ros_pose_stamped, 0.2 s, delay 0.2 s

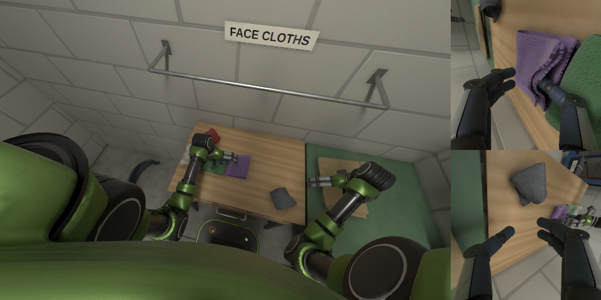R 417 -318 931, 1 64 -77, -29 74 61, 36, tips 0 -27 145, 12 26 146, -12 26 147. L 474 69 853, 13 -80 -58, -5 58 -81, 34, tips 0 26 146, 12 -25 146, -12 -25 147. Base. Head 14 60. Camera 98 15 1637, 48 12 -87, 24 -97 0
right_pose: {position: {x: 0.4168, y: -0.3180, z: 0.9314}, orientation: {x: -0.137, y: 0.931, z: 0.334, w: 0.056}}
right_gripper: {position: 0.0363}
right_thumb: {thumb_x: 0.0000, thumb_y: -0.0273, thumb_z: 0.1454}
right_index: {index_x: 0.0115, index_y: 0.0261, index_z: 0.1463}
right_middle: {middle_x: -0.0115, middle_y: 0.0261, middle_z: 0.1466}
left_pose: {position: {x: 0.4744, y: 0.0688, z: 0.8530}, orientation: {x: -0.054, y: 0.888, z: -0.454, w: 0.046}}
left_gripper: {position: 0.0335}
left_thumb: {thumb_x: 0.0000, thumb_y: 0.0259, thumb_z: 0.1456}
left_index: {index_x: 0.0115, index_y: -0.0248, index_z: 0.1464}
left_middle: {middle_x: -0.0115, middle_y: -0.0246, middle_z: 0.1468}
base: {forward: 0.0000, left: 0.0000, turn_left: 0.000}
head: {pan: 0.243, tilt: 1.046}

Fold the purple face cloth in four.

right_pose: {position: {x: 0.4132, y: -0.3152, z: 0.9315}, orientation: {x: -0.135, y: 0.931, z: 0.334, w: 0.056}}
right_gripper: {position: 0.0364}
right_thumb: {thumb_x: 0.0000, thumb_y: -0.0273, thumb_z: 0.1453}
right_index: {index_x: 0.0115, index_y: 0.0262, index_z: 0.1462}
right_middle: {middle_x: -0.0115, middle_y: 0.0263, middle_z: 0.1466}
left_pose: {position: {x: 0.4726, y: 0.0974, z: 0.8581}, orientation: {x: -0.054, y: 0.888, z: -0.454, w: 0.046}}
left_gripper: {position: 0.0952}
left_thumb: {thumb_x: 0.0000, thumb_y: 0.0584, thumb_z: 0.1454}
left_index: {index_x: 0.0115, index_y: -0.0557, index_z: 0.1465}
left_middle: {middle_x: -0.0115, middle_y: -0.0560, middle_z: 0.1470}
base: {forward: -0.0001, left: 0.0001, turn_left: 0.000}
